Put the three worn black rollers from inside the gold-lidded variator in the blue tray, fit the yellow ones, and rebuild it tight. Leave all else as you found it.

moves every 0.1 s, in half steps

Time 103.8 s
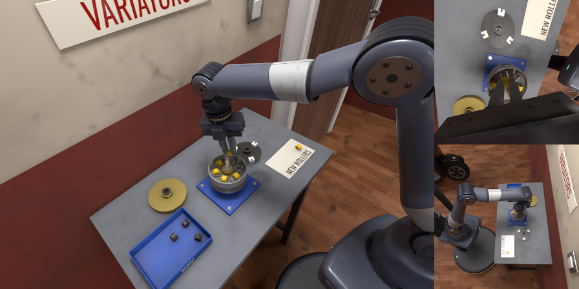C545 R500627367517598495594482472014e558541327

hold
hold
R506498501
hold
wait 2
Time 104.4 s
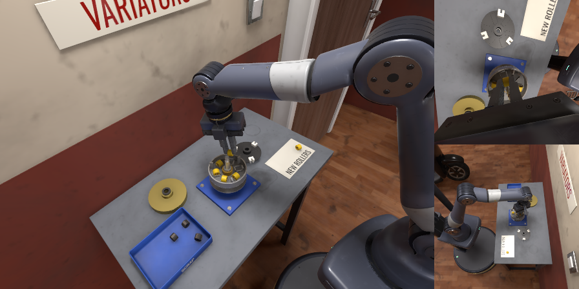C545 R501627367517598495594482472014e559541327

R503510501
R503522501
R503530501
R503528501
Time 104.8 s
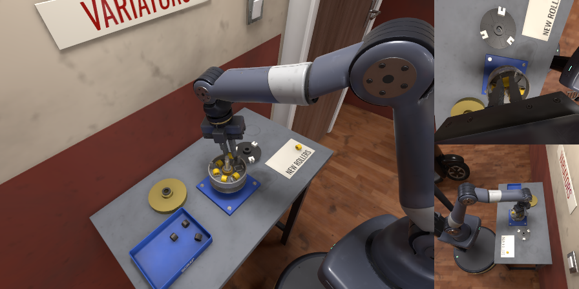C545 R501631367517598495594482472014e557542328

R503522501501502502500
R503512501
R500506500
R500506500498498501500
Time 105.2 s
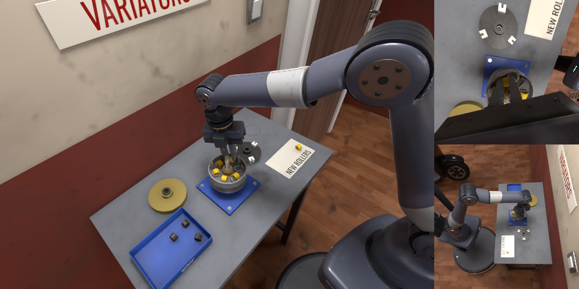C545 R501635367516599495594483471014e557543329

R498504501499494503500
R497500502501492504500
R498502501503492512500
R502504499505496518500
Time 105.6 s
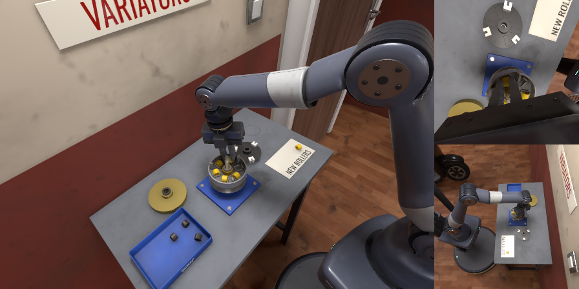C545 R500636367512599496596487476014e558542328

R504504499506498520500
R504504499505500518500
R504500499503500512500
hold
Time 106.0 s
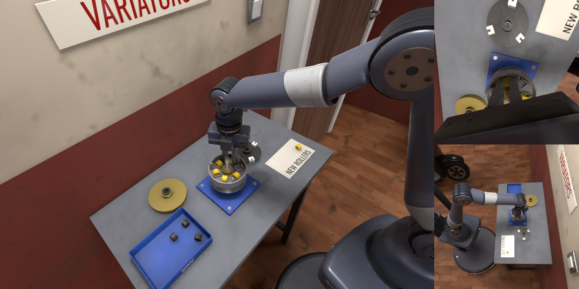C545 R500637367500600500597500476014e563538326

hold
hold
hold
R500500500
hold
